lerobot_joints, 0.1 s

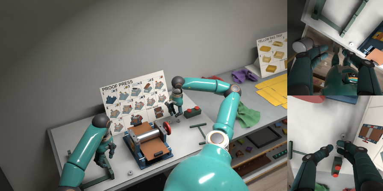R joints 114 103 -70 116 -71 96 -131, 427 -357 115, 1 -1 -100, 99 -14 1, 8, tips 0 -13 146, 12 12 147, -12 12 147. L joints 140 77 -75 112 -57 103 -12, 411 182 212, -1 0 -100, 14 -99 0, 36, tips 0 27 146, 12 -26 147, -12 -26 147. Torso joints 374. Base. Camera -212 610 1177, 53 -57 -63, -74 -68 0
{"right_j1.pos": 114.3, "right_j2.pos": 102.7, "right_j3.pos": -69.8, "right_j4.pos": 115.6, "right_j5.pos": -70.7, "right_j6.pos": 96.3, "right_j7.pos": -130.7, "right_grip.pos": 6, "right_thumb_x.pos": 0.0, "right_thumb_y.pos": -13.3, "right_thumb_z.pos": 145.6, "right_index_x.pos": 11.5, "right_index_y.pos": 11.9, "right_index_z.pos": 146.5, "right_middle_x.pos": -11.5, "right_middle_y.pos": 11.8, "right_middle_z.pos": 146.6, "left_j1.pos": 139.8, "left_j2.pos": 77.1, "left_j3.pos": -75.3, "left_j4.pos": 111.7, "left_j5.pos": -57.2, "left_j6.pos": 102.9, "left_j7.pos": -12.0, "left_grip.pos": 28, "left_thumb_x.pos": 0.0, "left_thumb_y.pos": 26.9, "left_thumb_z.pos": 145.6, "left_index_x.pos": 11.5, "left_index_y.pos": -25.9, "left_index_z.pos": 146.7, "left_middle_x.pos": -11.5, "left_middle_y.pos": -26.1, "left_middle_z.pos": 146.8, "t1.pos": 374.2, "forward.pos": 0.0, "left.pos": 0.0, "turn_left.pos": 0.0}

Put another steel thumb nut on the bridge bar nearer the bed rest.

{"right_j1.pos": 114.3, "right_j2.pos": 102.6, "right_j3.pos": -69.8, "right_j4.pos": 115.6, "right_j5.pos": -70.7, "right_j6.pos": 96.4, "right_j7.pos": -130.7, "right_grip.pos": 7, "right_thumb_x.pos": 0.0, "right_thumb_y.pos": -13.6, "right_thumb_z.pos": 145.7, "right_index_x.pos": 11.5, "right_index_y.pos": 11.5, "right_index_z.pos": 146.6, "right_middle_x.pos": -11.5, "right_middle_y.pos": 12.1, "right_middle_z.pos": 146.7, "left_j1.pos": 139.8, "left_j2.pos": 77.1, "left_j3.pos": -75.3, "left_j4.pos": 111.7, "left_j5.pos": -57.2, "left_j6.pos": 102.9, "left_j7.pos": -12.0, "left_grip.pos": 28, "left_thumb_x.pos": 0.0, "left_thumb_y.pos": 26.1, "left_thumb_z.pos": 145.5, "left_index_x.pos": 11.5, "left_index_y.pos": -26.0, "left_index_z.pos": 146.6, "left_middle_x.pos": -11.5, "left_middle_y.pos": -25.7, "left_middle_z.pos": 146.8, "t1.pos": 374.2, "forward.pos": 10.5, "left.pos": 30.4, "turn_left.pos": -4.8}
